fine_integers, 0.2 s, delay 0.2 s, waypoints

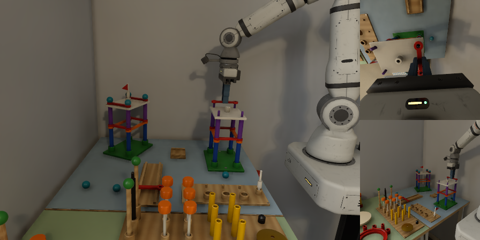R 417 -126 222, 0 0 -100, 2 -100 0, 11. Camera 585 856 433, 0 -96 -29, -100 -1 4
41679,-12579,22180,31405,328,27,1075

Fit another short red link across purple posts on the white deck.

41635,-12554,21231,31421,91,-12,20
